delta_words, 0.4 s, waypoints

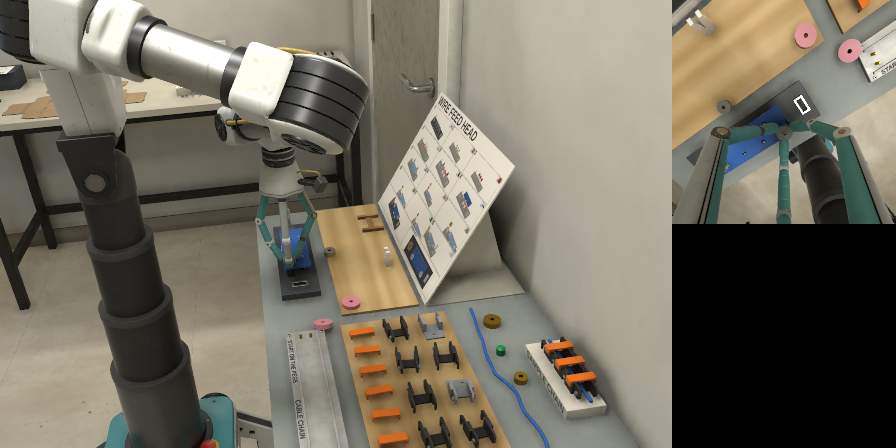R -128 658 1059, -1 100 0, -83 0 -56, 18, tips 0 -16 199, 15 7 199, -12 7 199. Camera 715, -3 49 87, 100 5 0

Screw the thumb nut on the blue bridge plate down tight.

R right 1 near 1 cw 57 close 15t500522492i469487487m526484488
